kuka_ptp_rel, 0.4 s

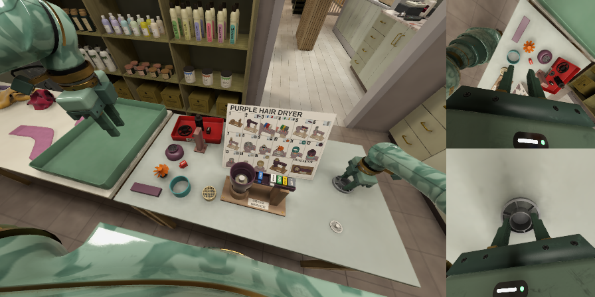R joints 61 44 -78 46 102 -76 -66, 518 -459 28, 0 -1 -100, -100 1 0, 42. L joints 104 79 -83 127 147 -127 23, 342 350 369, 0 -1 -100, 95 32 0, 28. Torso joints 392. Base. Head 12 52. Camera 121 16 642, 60 13 -79, 21 -98 0

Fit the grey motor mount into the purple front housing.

R: PTP_REL {A1 3.94, A2 5.79, A3 -3.50, A4 12.66, A5 1.89, A6 -3.68, A7 9.32}
R: GRIP(32.4)
